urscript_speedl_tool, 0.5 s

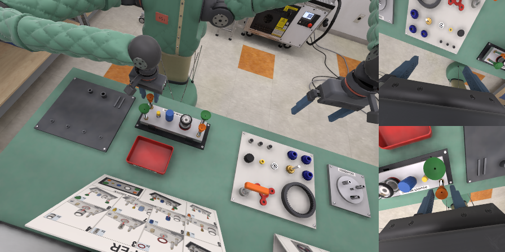R -73 565 390, 0 100 1, -96 0 29, 39. L 433 406 265, 0 100 0, -99 0 14, 110. Base. Camera 678, 12 89 44, 99 -13 0

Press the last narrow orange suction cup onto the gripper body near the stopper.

speedl(in_tool([0.010, -0.027, -0.122, 0.00, 0.00, 0.00]), a=5) # right
rq_move(108) # right
speedl(in_tool([0.000, 0.000, 0.000, 0.00, 0.00, 0.00]), a=5) # left
rq_move(0) # left
set_base([0.000, 0.000, 0.000])
